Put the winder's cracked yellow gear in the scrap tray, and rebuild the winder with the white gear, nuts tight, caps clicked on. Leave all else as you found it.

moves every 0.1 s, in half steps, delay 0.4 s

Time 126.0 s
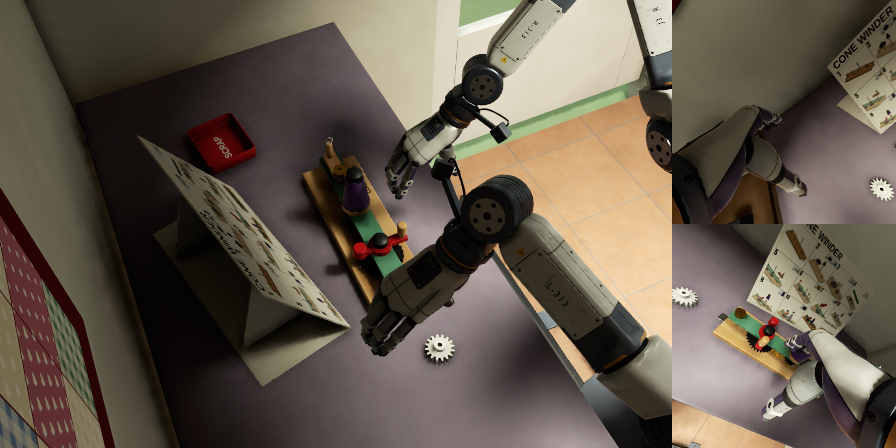C553 R528779484500600500408500461096t515488623i521606624m504606625r487607622l472604602e601670513 L514733386500600500592500539096t515512623i521394624m504394625r487393622l472396602e592716341

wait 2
Li501500500r500511501l500502501
Li502500500m501500500r500542494l502524507
Li502500500m502500500r502563467l506554496
Lr503550448l507560468
Ll505538455
Ll501511465
Ll500500486
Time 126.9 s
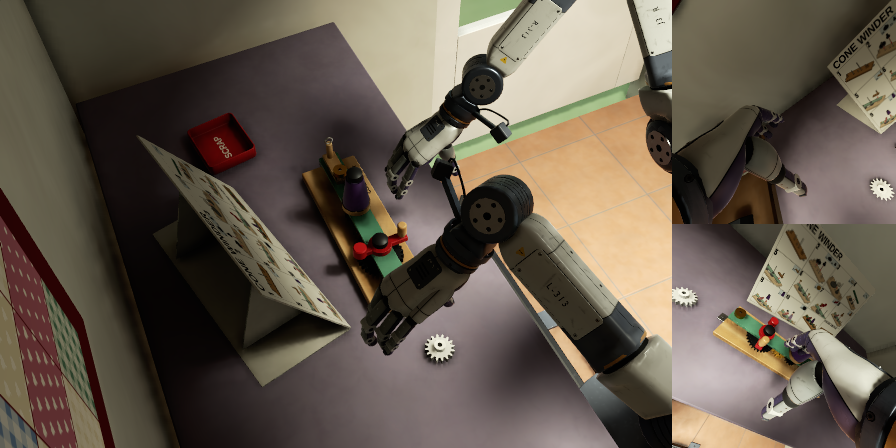C553 R528779484500600500408500461096t515488623i521606624m504606625r487607622l472604602e601671513 L514733386500600500592500539096t515512623i523395624m505394625r488439613l474424609e592716341

Lr500499495l500499494
hold
Ri501500500r500489501l500498501
Ri502500500m501500500r500458494l502476507
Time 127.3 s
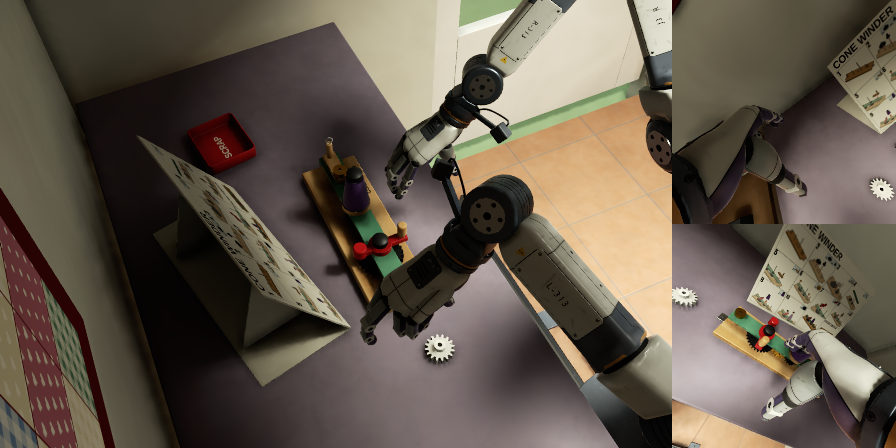C553 R528779484500600500408500461096t515488623i521606624m504606625r487607622l472604602e601670513 L514733386500600500592500539096t515512623i523394624m506394625r490461570l478462563e592716341

Ri502500500m502500500r502437467l506446496
Rm502500500r503450448l507440468
Rl505462455
Rl501489465
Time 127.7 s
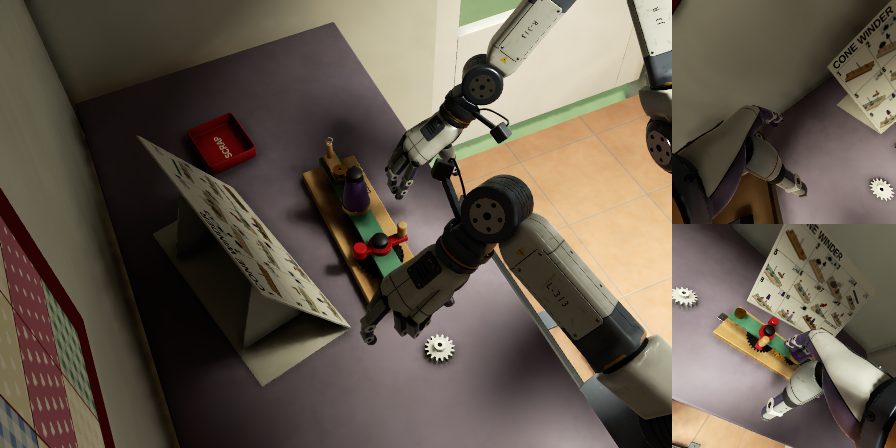C553 R528779484500600500408500461096t515488623i522605624m504606625r487589622l472597606e601670513 L514733386500600500592500539096t515512623i523394624m506394625r490460566l479461560e592716341

Rl500500486
Rr500501495l500501494
hold
R496498501497502503500
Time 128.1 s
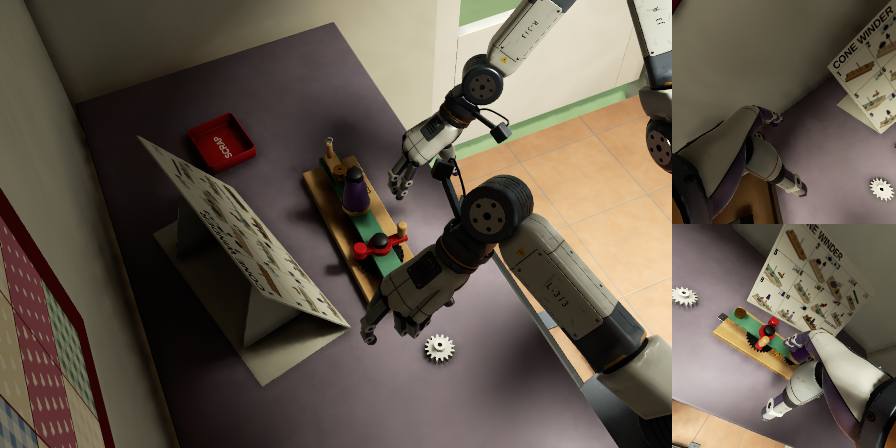C553 R528779484500600500408500461096t515488623i523606624m506606625r490539571l478538564e601670513 L514733386500600500592500539096t515512623i523394624m506394625r490460566l479461560e592716341

R492494500492508507500
R485490500486512508500
R480486502481518512500
R474482504476522516500
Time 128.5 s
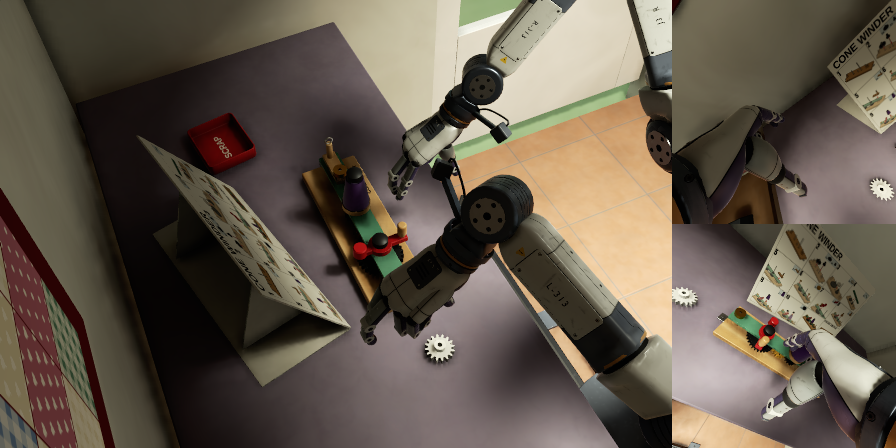C553 R528779484499600499408499461096t515488623i523606624m506606625r490540566l479539560e602671514 L514733386500600500592500539096t515512623i523394624m506394625r490460566l479461560e592716341

R473482506472526517500e526546559
R471484507470532518500e526558565
R471488507467536516500e524568566
R472494504464536513500e519578563
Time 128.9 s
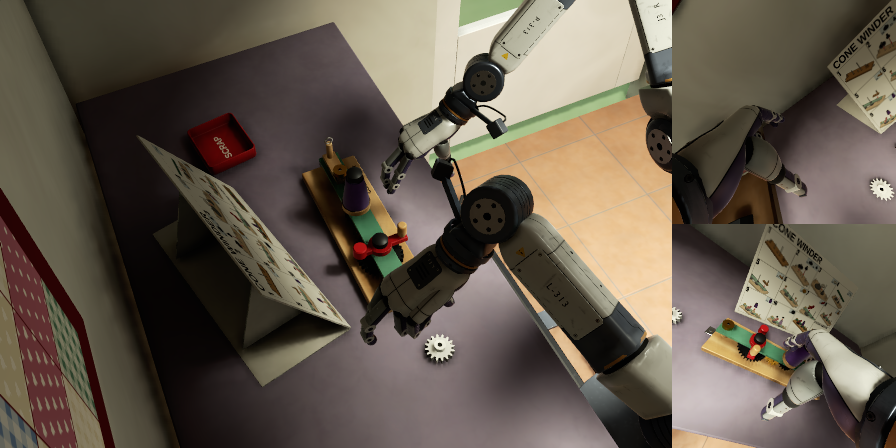C553 R523776484490599486404487474096t515488623i523606624m506606625r490540566l479539560e605675521 L514733386500600500592500539096t515512623i523394624m506394625r490460566l479461560e592716341

R473500500462536507500e512588561
R477510492463536501500e502596556
R483520478464534492500e492602548
R490528461466528485500e480608537
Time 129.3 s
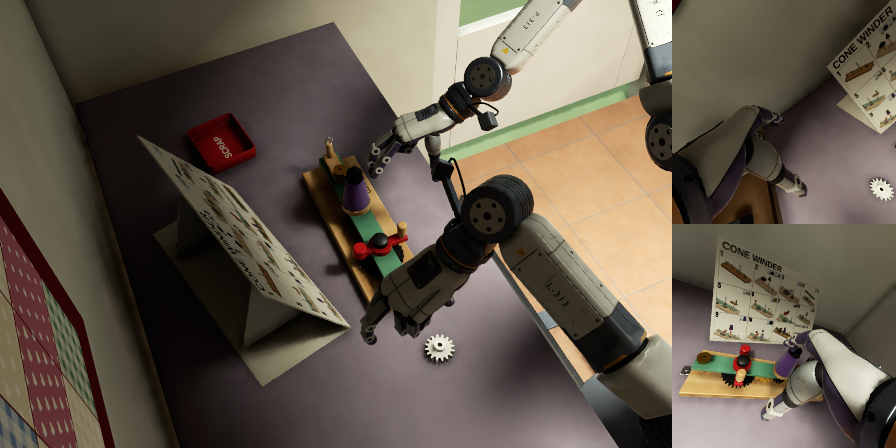C553 R517773484473591468404473503096t515488623i523606624m506606625r490540566l479539560e610689535 L514733386500600500592500539096t515512623i523394624m506394625r490460566l479461560e592716341

R495528443473518481500e468606524
R499522427483508480500e456602513
R502510416499496484500e444596500
R506496410515482487500e434584489
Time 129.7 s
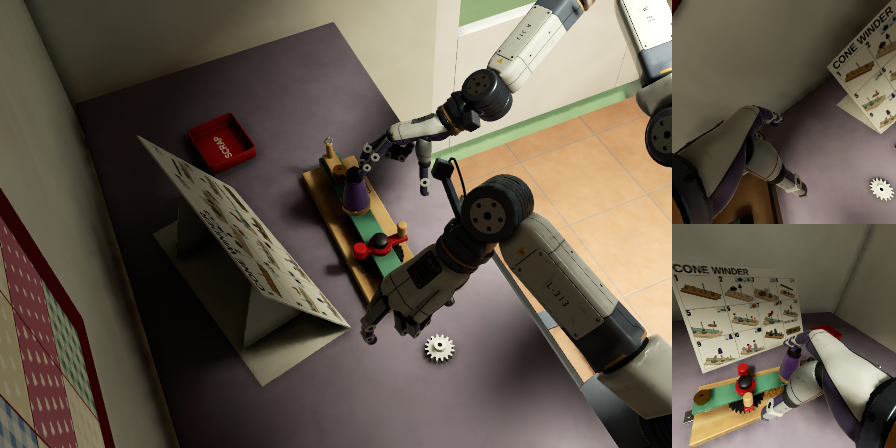C553 R513776480468582452407482532096t515488623i523606624m506606625r490540566l479539560e609710545 L514733386500600500592500539096t515512623i523394624m506394625r490460566l479461560e592716341

R511482413529472491500e426572477
R518470415534464494500e423560467
R526464421536458495500e421546461
R533462429536456495500e426530456
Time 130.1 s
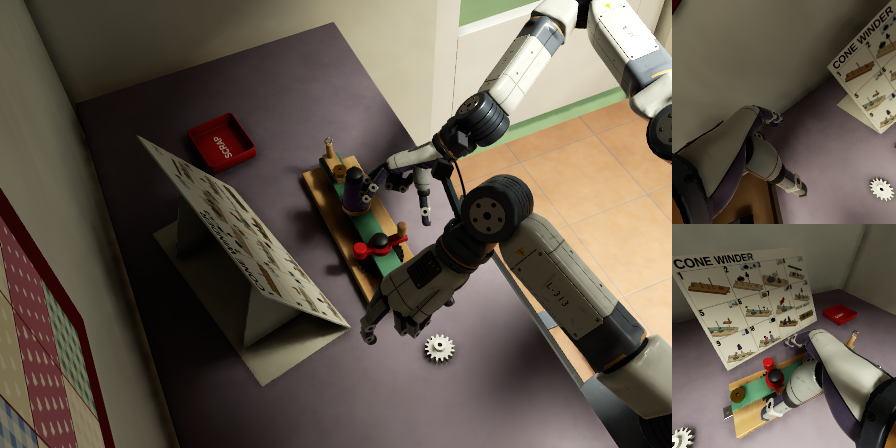C553 R513779463479584450405494531096t515488623i523606624m506606625r490540566l479539560e598730545 L514733386500600500592500539096t515512623i523394624m506394625r490460566l479461560e592716341

R538460438537456497500e429516453
R541462448535458498500e439506456
R538462459531460499500
R532466469527466500500
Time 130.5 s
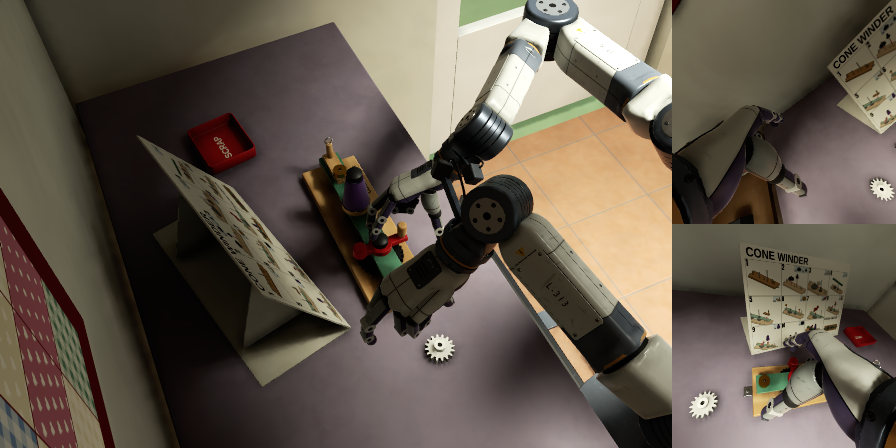C553 R520771445495596472400494497096t515488623i523606624m506606625r490540566l479539560e582740537 L514733386500600500592500539096t515512623i523394624m506394625r490460566l479461560e592716341

R528474477523472501500
R520480483517478501500
R514486490510486499500
R507492496504494499500
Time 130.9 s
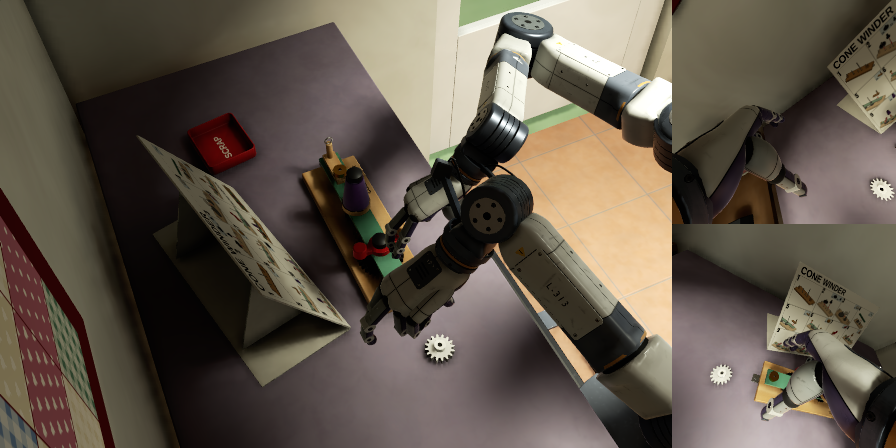C553 R528764439500600491404497472096t515488623i523606624m506606625r490540566l479539560e570741528 L514733386500600500592500539096t515512623i523394624m506394625r490460566l479461560e592716341

R502498499502498499500
hold
hold
hold
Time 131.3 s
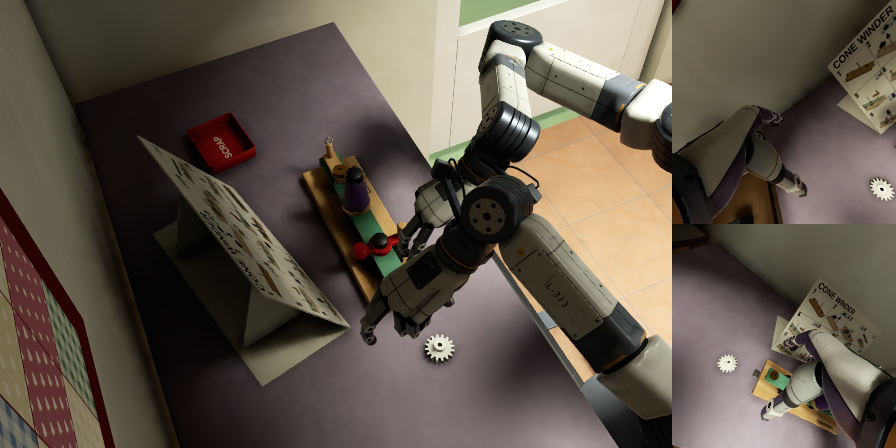C553 R531761437500600500408500461096t515488623i523606624m506606625r490540566l479539560e566740525 L514733386500600500592500539096t515512623i523394624m506394625r490460566l479461560e592716341

B500496500
B500488500
B500478500
R498502507 B500470500
B500462500
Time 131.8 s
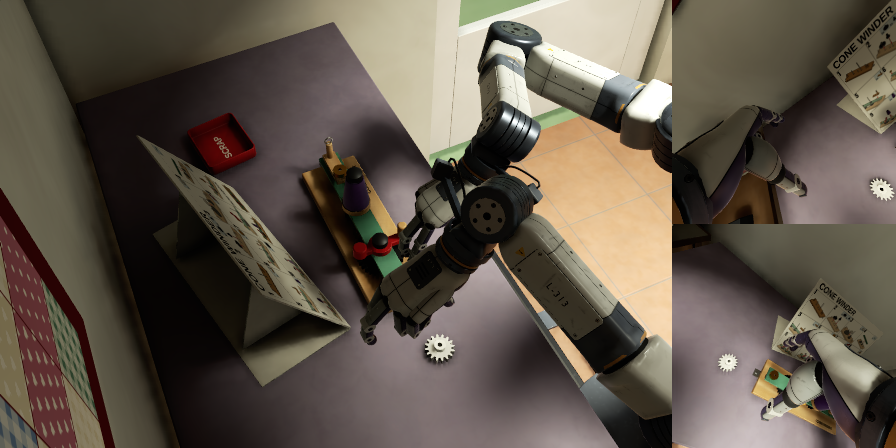C553 R531761437500600500408500461096t515488623i523606624m506606625r490540566l479539560e566740525 L514733386500600500592500539096t515512623i523394624m506394625r490460566l479461560e592716342

B500455500
B500448501
B500443501
B500438500
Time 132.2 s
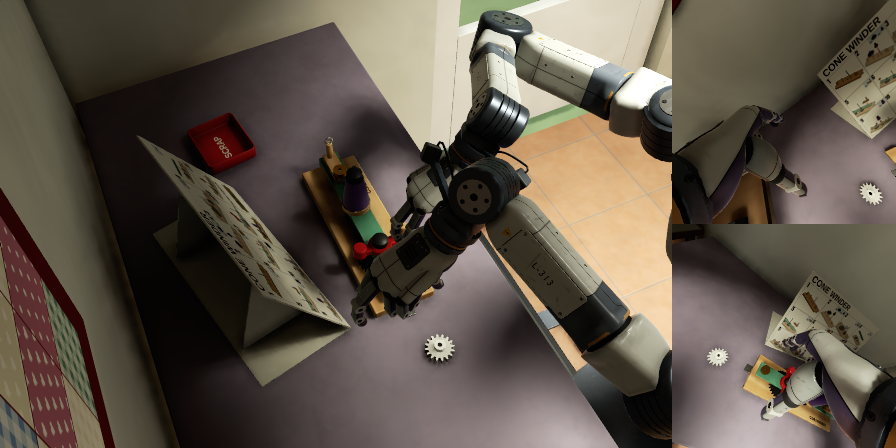C553 R526761448500600500408500461096t515488623i523606624m506606625r490540566l479539560e561740536 L509733398500600500592500539096t515512623i523394624m506394625r490460566l479461560e587716353

B500434500
B500432500
B500430501
B500429501
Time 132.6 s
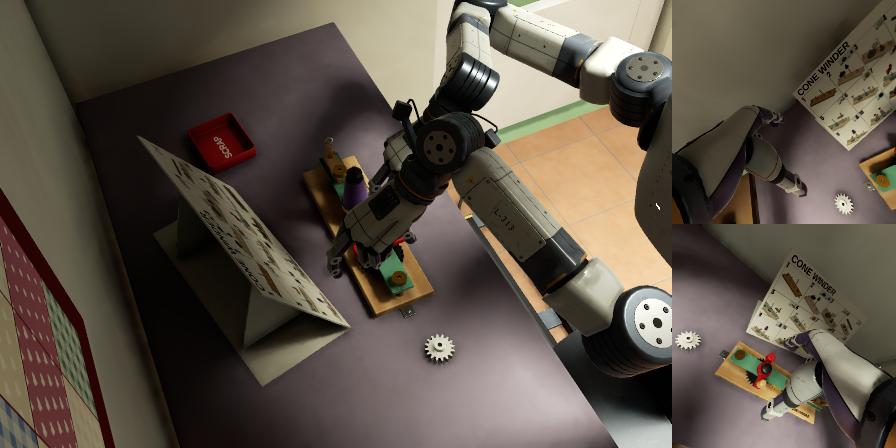C553 R515761474500600500408500461096t515488623i523606624m506606625r490540566l479539560e552740558 L498733423500600500592500539096t515512623i523394624m506394625r490460566l479461560e578716375

B500430500
B500433500
B500435500
B499439501
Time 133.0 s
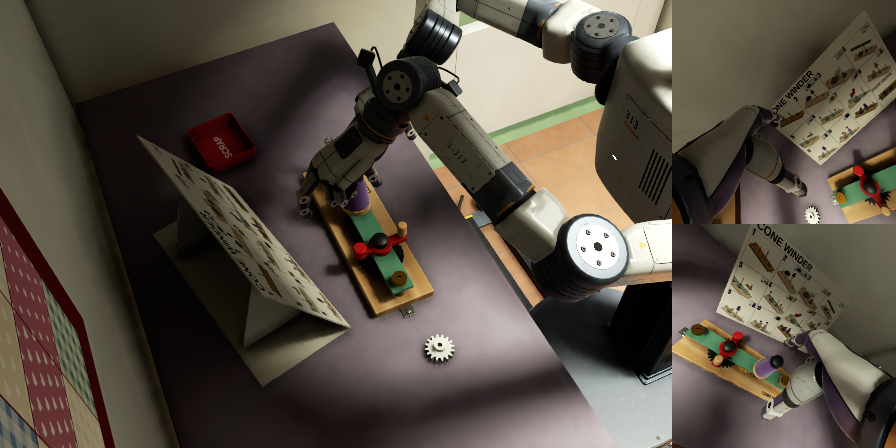C553 R505761498500600500408500461096t515488623i523606624m506606625r490540566l479539560e540740586 L488733447500600500592500539096t515512623i523394624m506394625r490460566l479461560e566716403

B499443500
B500449500
B500457500
B500464501
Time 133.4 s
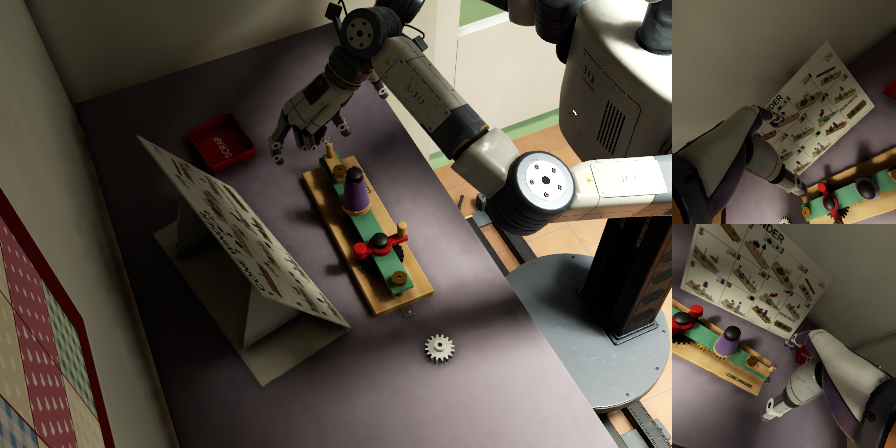C553 R492761527500600500408500461096t515488623i523606624m506606625r490540566l479539560e529740612 L476733477500600500592500539096t515512623i523394624m506394625r490460566l479461560e555716429

B500472500
B500480500
B500488500
hold
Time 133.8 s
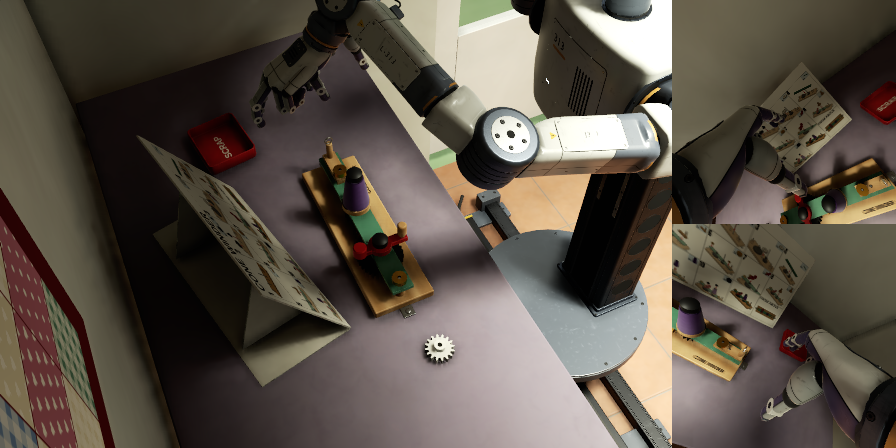C553 R486762543500600500408500461096t515488623i523606624m506606625r490540566l479539560e521740630 L469733492500600500592500539096t515512623i523394624m506394625r490460566l479461560e548716447

hold
hold
hold
hold
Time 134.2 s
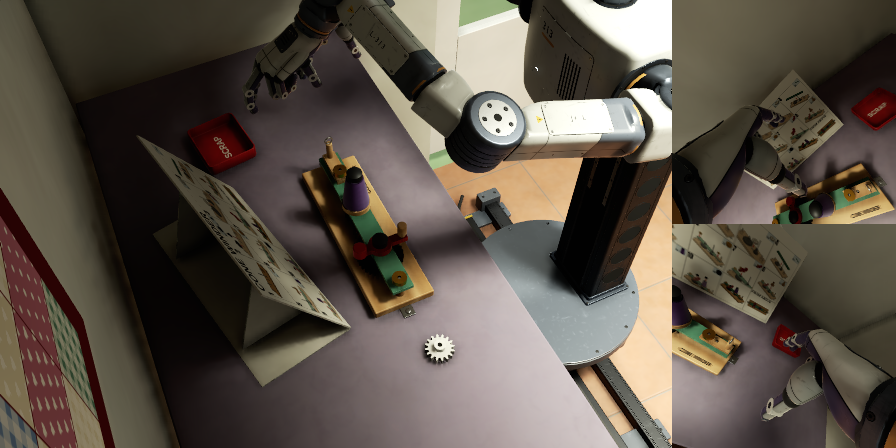C553 R483761548500600500408500461096t515488623i523606624m506606625r490540566l479539560e519740636 L467733497500600500592500539096t515512623i523394624m506394625r490460566l479461560e545716453

Rt500503501i500496501m500496500 L519514482500514500500t500497501i501504501m500504500e515502452
R501500496t500512501i500485501m500488500 L542528458500530500500t500488501i500515501m500512500e530514405
R507498469m500488500 L561542433500542500500i500514501m500512500e542536378
R511498440t500512500i501489500m500488500 L572548426502548499500t500488500i500511500m500512500e552560375
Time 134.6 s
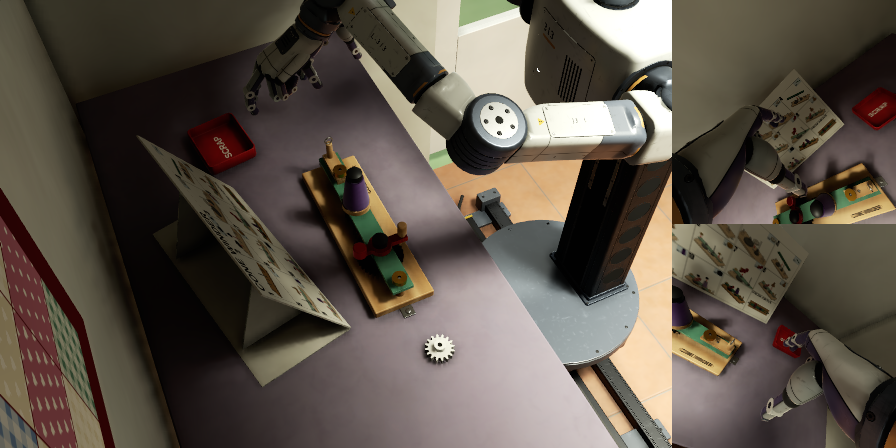C553 R484761548500600500408500461096t515488623i523605624m506606625r490540566l479539560e519740635 L467733497500600500592500538096t515512623i523395624m506394625r490460566l479461560e545716452

R514500416t500511500i501489500m500488500 L575552423502552499500t500489500i500511500m500512500e562574381
R516500401t500513500i500488500m500488500 L573552425499552498500t500487500i500511500m500512500
R520502394t500513500i500489500m500488500 L575554425499552498500t500487500i500511500m500512500
R522504393t500510500i500495500m500495500 L575552425502552499500t500495500i500502500m500503500
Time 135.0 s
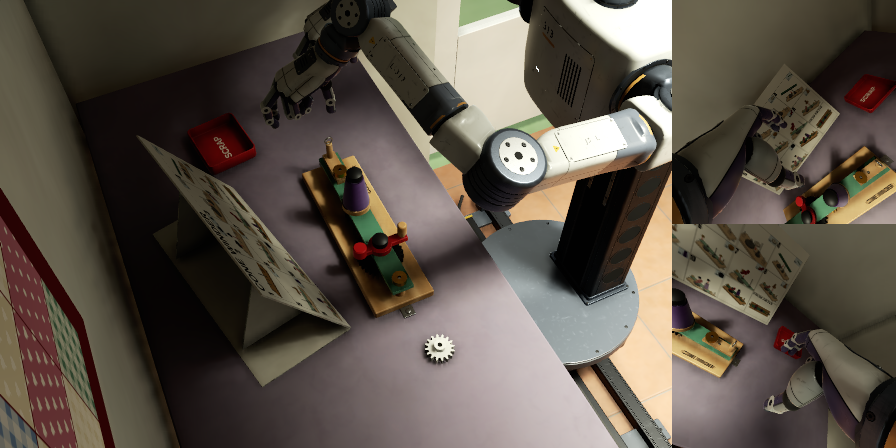C553 R485761542500600500408500461076t515501624i523590625m506593625r490540566l479539560e514741631 L478741486500600500599500514076t515500624i523410626m506407625r490460566l479461560e553723430

R522508393t500503500i500496500m500495500 L577552424502554499500t501476496i499512498m500512497r500500498l500499498
R520510394t500502500i500498500m500496500e467498391 L575550425499554498500t500497500i500503500m500504500r499500500l500499500
R519516396t500504499i500496499m500496499r500500499e476498394 L573552425499552498500t500496500i500504500m500503500r499500500
R518524401t501520496i499490498m500490497r500500497l501501498e484504400 L574552427500552500500t499508501i501497500r500500501
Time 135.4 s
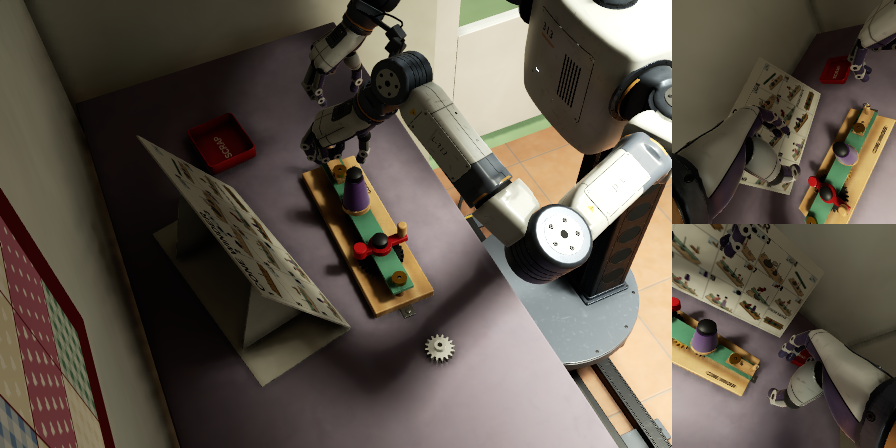C553 R489762518500600500408500461047t515516624i524577626m506579625r490540566l479539560e502742608 L496753469499600500596501472049t515485624i523422626m506420625r490460566l479461560e570737409

R516536414t500505500i500497500m500497500r500500499l500501499e491514417 L575552425502552499500
R514544435t500495501i500504501m500502501r500500501l500500501e498520440 L573550425501552498500i500498500
R508544464l500500501e501522470 L573550425499552498500
R503542489 L573550430500552500500
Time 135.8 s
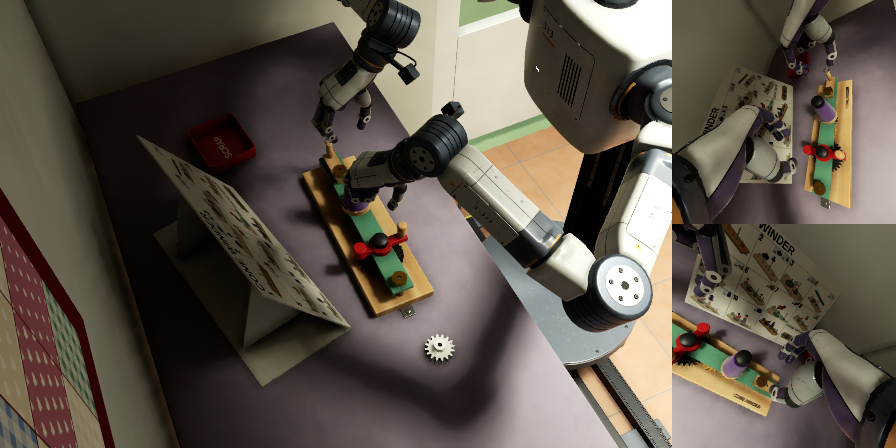C553 R493766496500600500408501461028t516528623i523569624m506571624r490540565l479539559e496742586 L512764453499600500578500438039t515480624i524426625m506425625r490460566l478460560e590747397

R500536500 L563544439500546500500
R499532502 L549534449499536498500
R498518501 L527520471499520498500
L509508489499508498500
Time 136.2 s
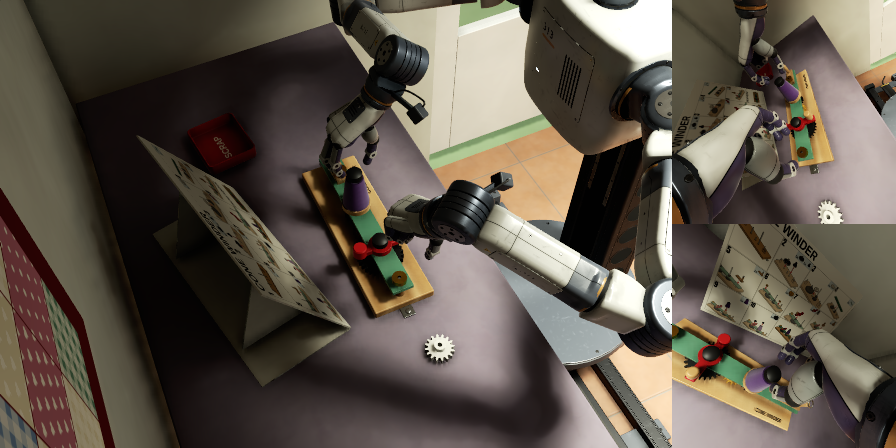C553 R495774490500600500408500461041t515519624i524575626m506575625r490540566l479539560e496747578 L525773440499600500554500416042t515482624i523425625m506425625r490460566l478460560e608751392

hold
hold
Rt500506500i500494500m500495500
R502498501
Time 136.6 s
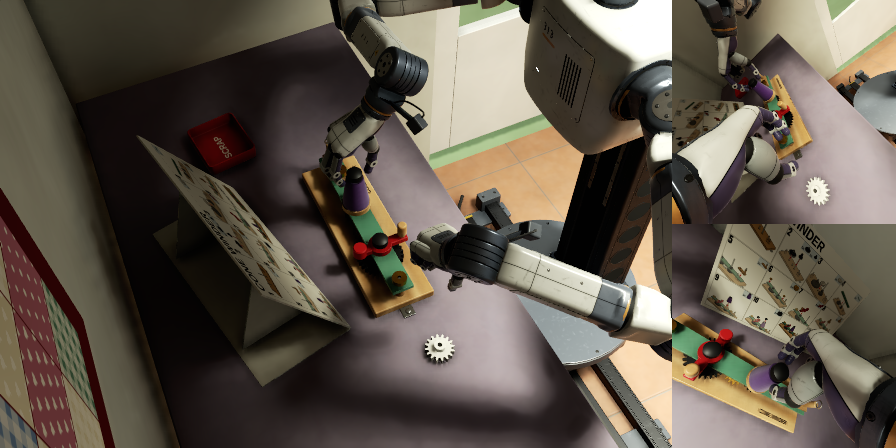C553 R494778490500600500408500461042t515518624i524575626m506575625r490540566l479539559e497749579 L532778433500600500539500408042t515482624i523425625m506425625r490460566l478460560e614753391

Rt500506500i500494500m500495500
Rt500504500i500494500m500495500
R500500500t500504500i500494500m500495500
Rt500504500i500494500m500495500
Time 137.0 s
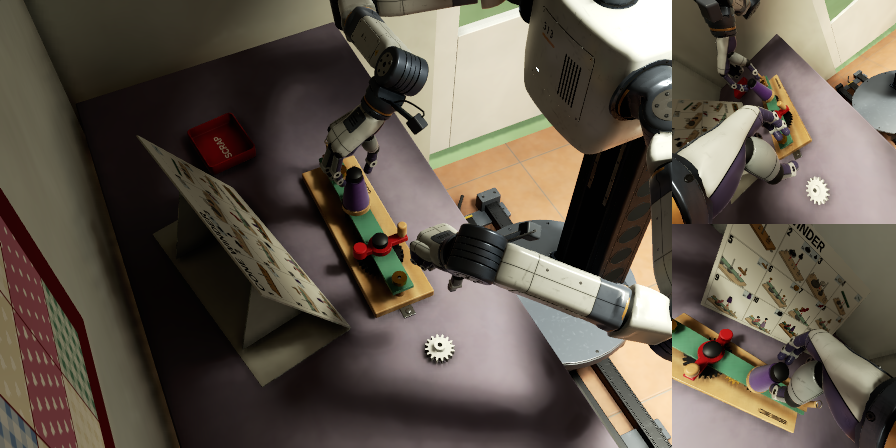C553 R495778490500600500408500461032t515523624i524570626m506570625r490540566l479539559e497749579 L532777433500600500539500408042t515482624i523425625m506425625r490460566l478460560e614753391

Rt500504500i500499499m500495500
Rt500499500i500500499m500498500
Rt501513497i499491498m500495498r500500499l500500499
Rt502526491i498484496m500489495r500500497l500500497
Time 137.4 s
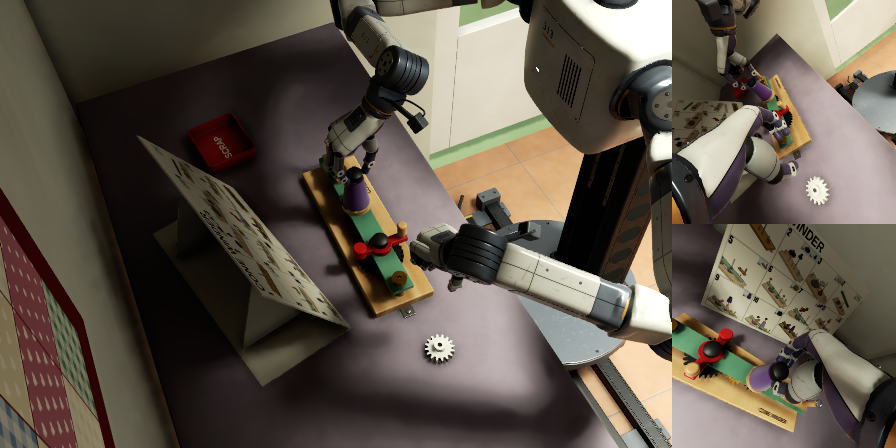C553 R495778490500600500408500461024t515526625i524566626m506565625r490540566l479539559e497749579 L532777433500600500539500408042t515482624i523425625m506425625r490460566l478460560e613753391

Rt502527490i498483495m500488494l501500497
Rt503524491i498485495m500489495r500500497
R502494499t503523492r500500497l501501498
R502488499l500500498
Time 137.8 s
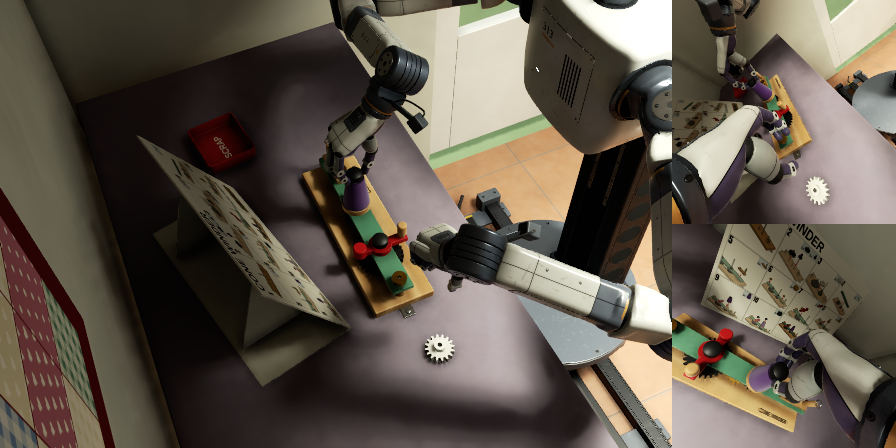C553 R495778490500600500408500461021t515528624i524565626m506564625r490540565l479539558e497749579 L532777433500600500539500408042t515482624i523425625m506425625r490460566l478460560e613753391

R501482498t504525491r500500497l500500498
R502478499t504528489i496483494m499487494r500500497l500500498
R500482500t504524492i497486496m499490496l500501498
R498486501r500501498l500501498
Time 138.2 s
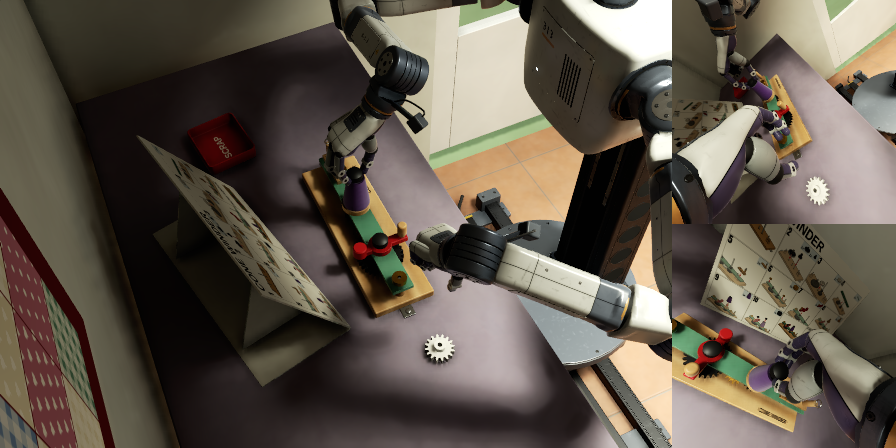C553 R495778490500600500408501461021t515529624i525564626m507564625r490540561l479540555e497749579 L532778433500600500539500408042t515482624i523425625m506425625r490460566l478460560e613753391

R498492501i497485495l500501498
Rr499501498
hold
hold
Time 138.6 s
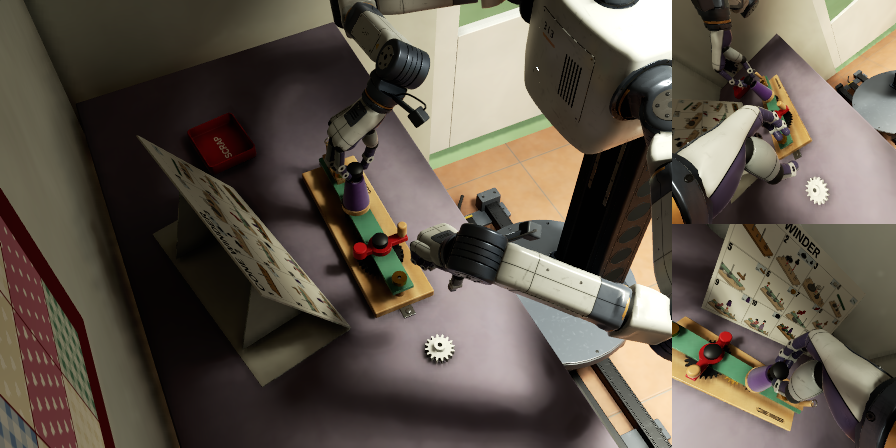C553 R495773490500600500408500461020t516529624i525565626m506563625r490541558l479541552e496747578 L532777433500600500539500408042t515482624i523425625m506425625r490460566l478460560e613753391

R500482506t502522493i498486496m499492497r500502499l500501499 L482502522t500499500
R499468519t502520494i498487496m500493497 L462506547t501494500i500502500m500502500r500500499l501500499
R500474548t502518494i498488496m500494497 L441510568t500499500i501500500m500499500r500501500l501500500
R500492577t502517495i499489496m500495498e504496576 L432512579i500501500m500500501r500501500e418512525
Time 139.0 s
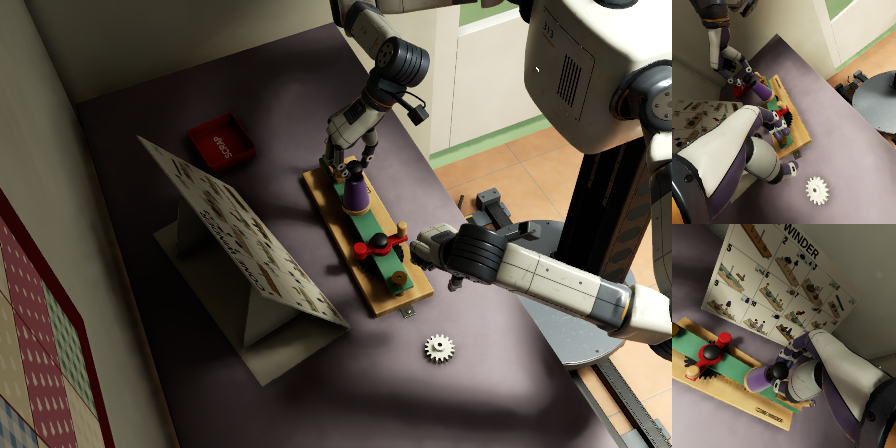C553 R495773490500600500408500461021t516529624i524565626m506563624r490541556l478541551e496747578 L532777433500600500539500408042t515482624i523425625m506425625r490460566l478460560e613753391

R501510598t501516495e514504602 L428518587r500500501e415510530
R501524606t501515496i499489497e523512618 L429524584r500499500
R503534608t501514496i498490497 L436536578
R503538606m500495498 L447544566
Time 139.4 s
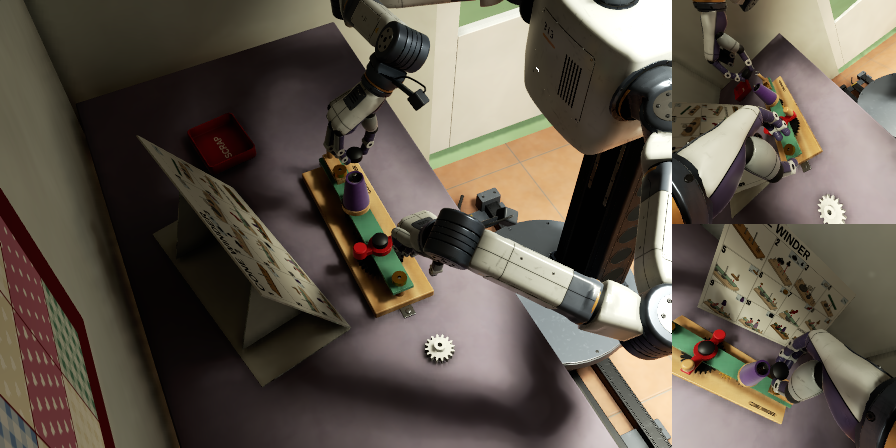C553 R495769502500600500408500461021t516528624i524565626m506563624r490543556l478542550e497745586 L519780448501600500539500408040t515480624i524426625m506425625r490460566l479461560e600755395

R502542602 L467546541
R501546600 L484542517
R503548599 L497538503
R503550599 L500532500
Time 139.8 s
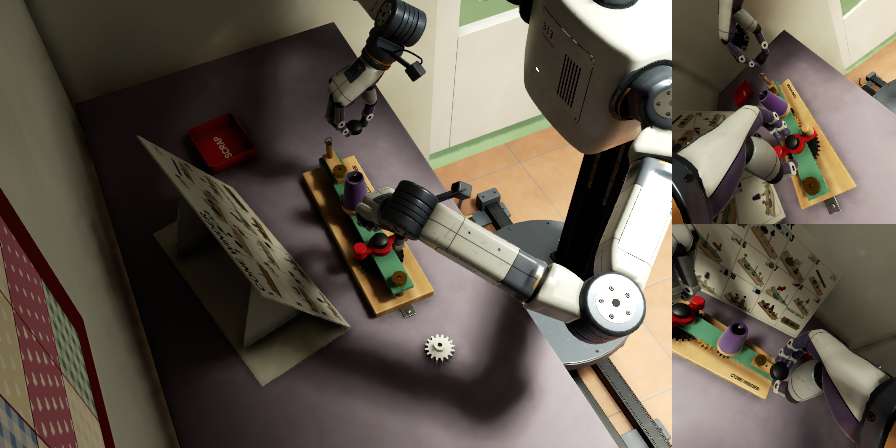C553 R495776524500600500408500461021t516528624i524565626m506563624r490543556l478542550e504748611 L507788463501600500539500408040t515480624i523426625m506426626r490460566l479460560e584759403

R503554599 L502520499
R502558596 L500506500
R501564594
R502568589
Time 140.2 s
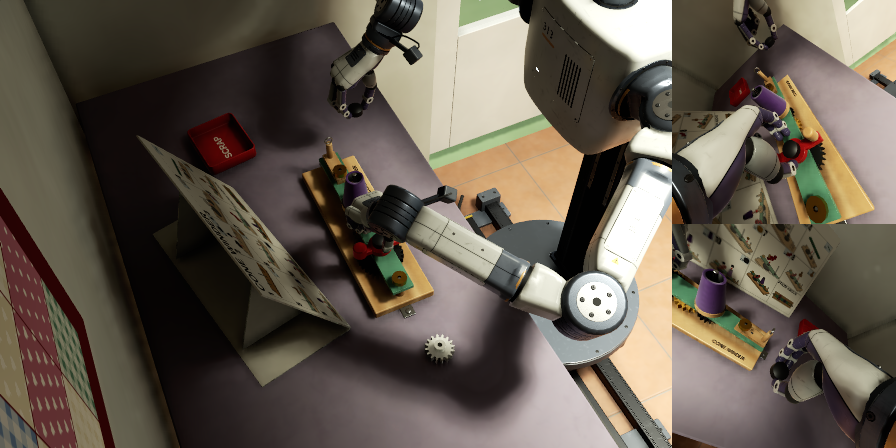C553 R495785543500600500408500461021t516528624i524565626m506563624r490543556l478542550e520748636 L506795464500600500539500408040t515480624i523426625m506426626r490460566l479460560e583763405

R500572577t502516495
R502572560t502518495i498489497m500494498
R500560535t502519494i498488497m500493498
R500544513t502516495i498489497m500495498
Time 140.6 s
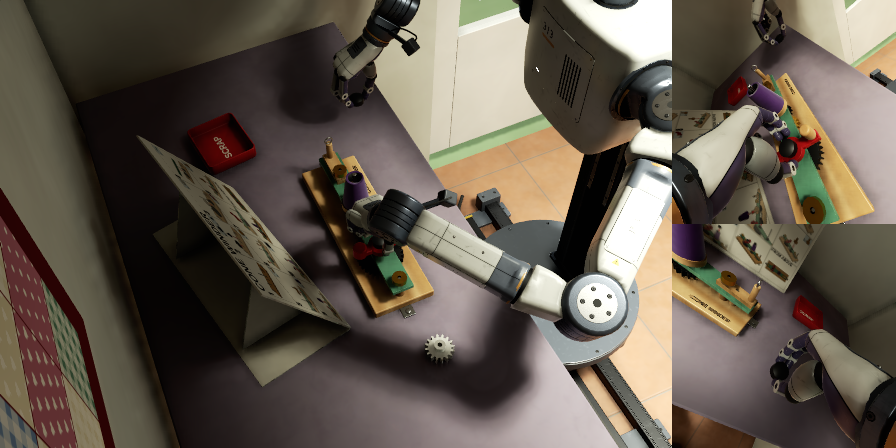C553 R496798562500600500408500461021t516528624i524565626m506563624r490543556l478542550e540739652 L506795464500600500539500408040t515481624i523426625m506426626r490460566l479460560e583763405

R501522502t501513496i499490497m500496498
R500508500
Rt501515496
hold
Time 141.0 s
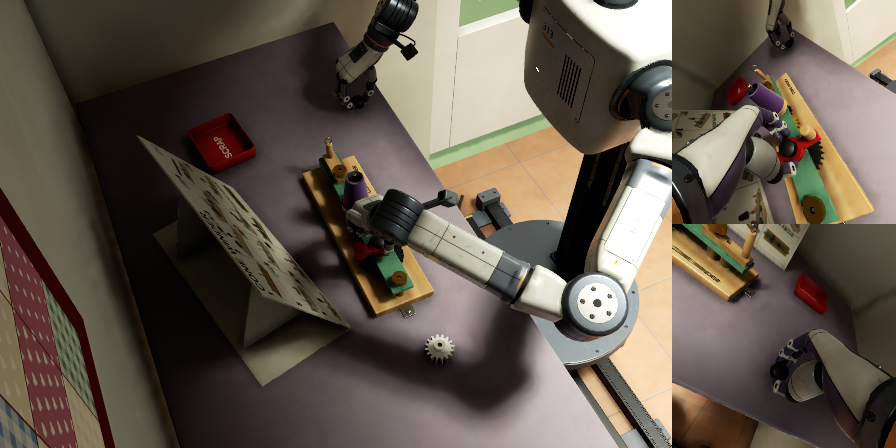C553 R496812571500600500408500461021t516528624i524565626m506563625r490543556l478542550e546736655 L506795464500600500539500408040t515481624i523426625m506426626r490460566l479460560e583763405

Rt501512497i498493498m500496499 Lt500496500i500504500m500506499
Rt501504499i499497499m500499499
Rt500499500i500501500m500501500 Lt500496500i500504500m500505500
Rt500497500i500503500m500503500 Lt500497500i500504500m500504500
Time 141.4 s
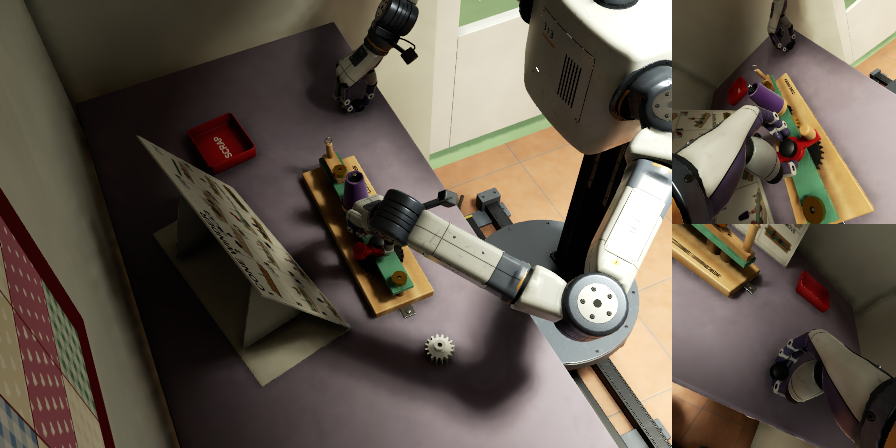C553 R496812571500600500408500461021t515528624i525564626m506564624r490543556l478542550e545736655 L506795464500600500539500408040t515480624i523426625m506426626r490460566l479460560e583763405

Rt500495500i500505500m500505500 Lt500497500i500504500m500504500
Rt500491500i500512500m500510500r500498504l500498504 Lt500497500i500504500m500505500
Rt500494500i500512500m500508501r500499504l500499503 Lt500496500i500504500m500505500
Ri499511500r500498507l501498505 Lt500501500i500505500m501500500
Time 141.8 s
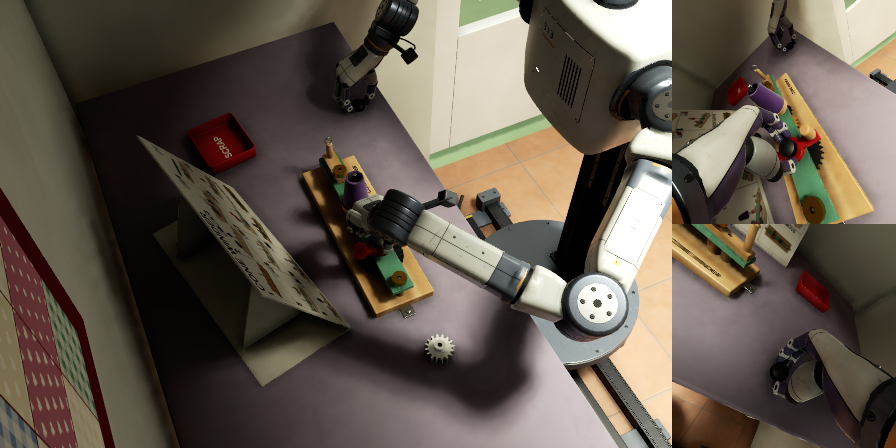C553 R496812571500600500408500461025t515525624i524565625m506565624r490543556l478542550e545736655 L506795464500600500539500408030t515476624i523431625m506432625r490460566l479460560e583763405

Rt500500501l501499502 Lt500494498i500503499m500503498
Rt500501500r500500504l500500502 Lt502480494i499508497m500509496r500500497l500500498
Rt500501500i500501500m500501500r500500502l500500502 Lt503470489i498513495m499515493
Ri500496500m500501500r500500502 Lt503472490m499514494r500500497l500500497
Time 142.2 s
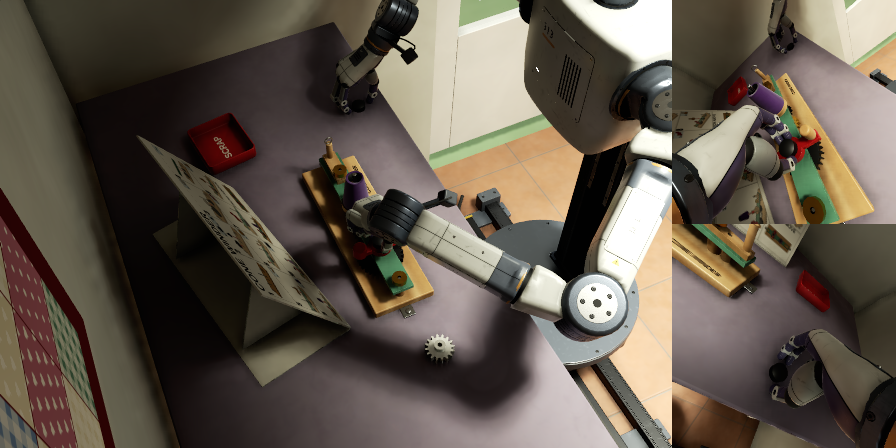C553 R496812571500600500408500461042t515518624i524577625m506574625r490541560l478540554e545736655 L506795464500600500539500408025t515475624i524435626m506435626r490460566l479460560e583763405

Rt500503500i500499500l501499503 Lt503472490i498514495m499514494r500500497
Rt501512498i500495500m500496499r500500499l501500501 Lt504471489i498515495m500515494r500500497l501500498
R500498500t502520496i500492499m500491498r500500497l501500498 Lt505468487i498516494m500516493r500500497l501499498
R500486500t501518496i500491499 Lr500500497l501499498
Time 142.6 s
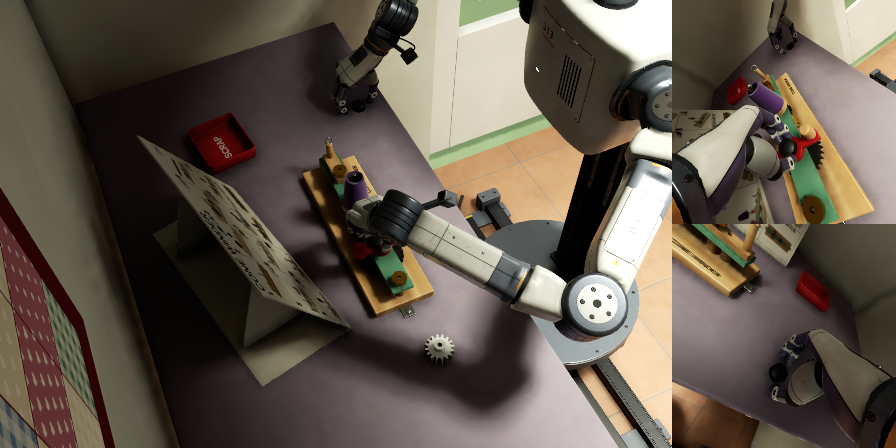C553 R496812571500600500408500461043t515519624i523579625m506574625r490540565l478540557e545736655 L506796464500600500539500408021t515472623i524436625m506436625r490460563l479460557e583763405

R500472500t499489501i501500500m500505501r500500502l500500502 Ll500500498
R500464500t499484503m500507502r500500502l500500502 Lr500499497l500500498
R500466500t499483502i500502501m500507501r500500502
R500478500t500494500m500502500r500500501l500500501 Ll500499498
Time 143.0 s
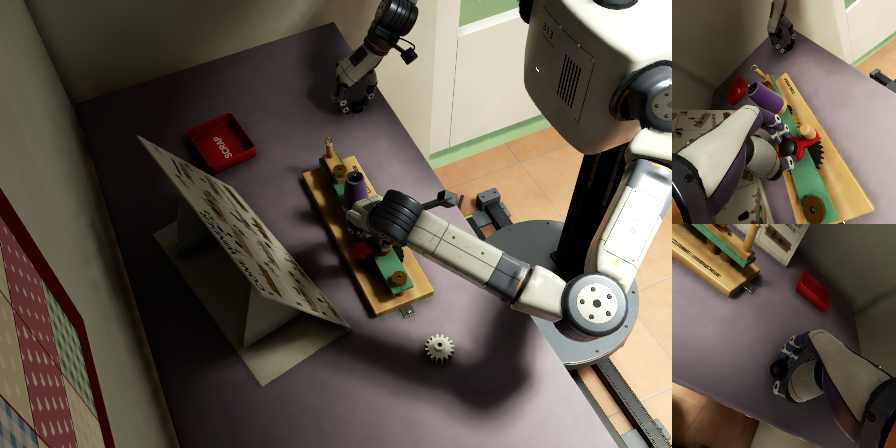C553 R496811571500600500408500461024t516532622i523573625m506569624r490540563l479539556e546736655 L506796464500600500539500408020t514472624i525436625m507437625r490460560l479460555e583763405

Rt500501500m500499500
L500492500t506468487r499499499
Rt500502500 L500486500
L501482502
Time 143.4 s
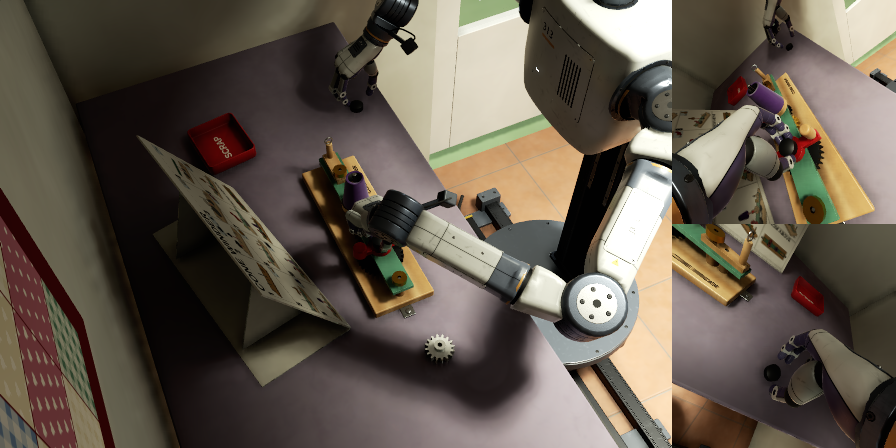C553 R496805571500600500408500461045t515516625i524575626m506576625r490540565l479539559e547734656 L506796464500600500539500408020t514472624i525436625m506437625r491459557l479459552e583763405

L502484501
L502484499
L499486498
L499492498
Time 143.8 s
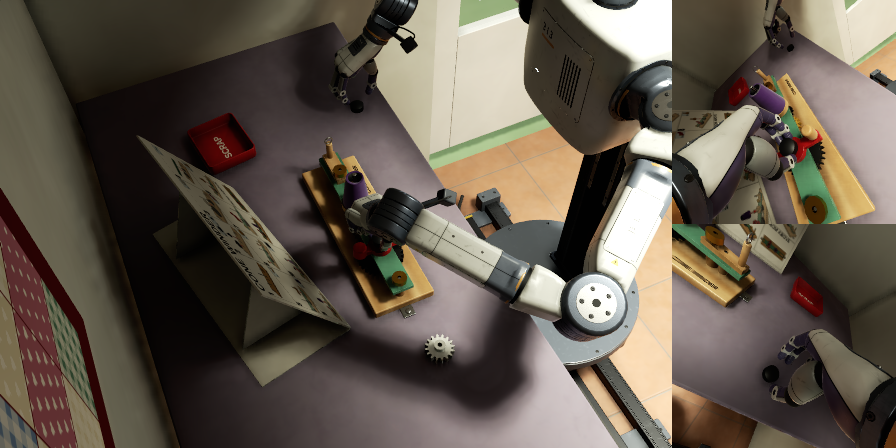C553 R496804571500600500408500461041t515519624i524575626m506575626r490540566l479539559e547734656 L506793464500600500539500408020t517472624i525436625m506438625r490458556l478459551e583763405

L500496500
hold
hold
R501478481t500496500i500503500m500504500 L505484496t502470488i497515495m499513494r500499499l500499499
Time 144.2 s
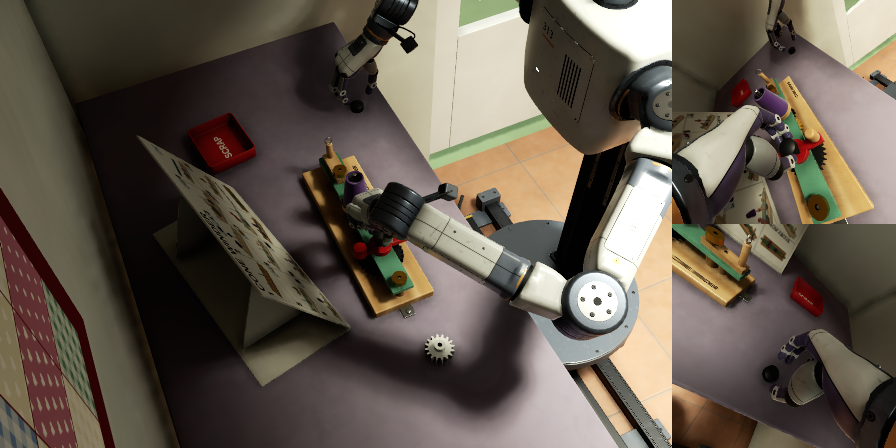C553 R496804571500600500408500461041t515519624i524575626m506575626r490540566l479539559e547734656 L506791464500600500539500408020t517472624i525436625m506438625r490458556l478459551e583761405

R500456460 L517468488t501473490i497513496m499511495
R499444434t500497500 L541472469t501475492i497512497m499510496
R499444413 L564490449t501477492i498512496m500509496r500499500
R499446400500500500500e395552430 L581510436t501479493i498511496e594496457
